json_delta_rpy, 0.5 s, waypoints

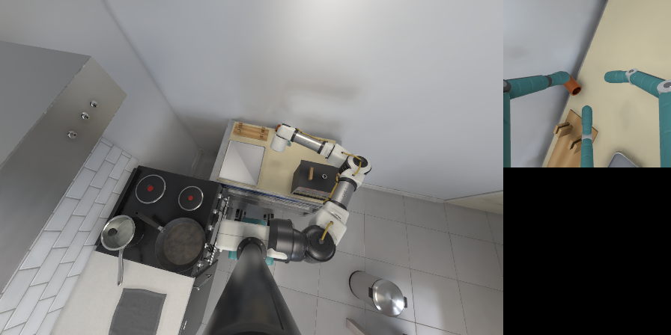R 667 -130 149, 65 -19 -73, -71 19 -68, 53, tips 0 -33 199, 28 16 200, -28 16 200. Camera 33 0 1132, 36 6 -93, 14 -99 0

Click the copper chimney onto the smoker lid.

{"arm": {"position": {"x": 91.5, "y": 48.7, "z": -74.0}, "rotation": {"roll": -2.6, "pitch": -12.0, "yaw": -1.3}, "index": {"index_x": 0.1, "index_y": 0.0, "index_z": -0.1}, "middle": {"middle_x": -0.2, "middle_y": 0.0, "middle_z": -0.1}}}
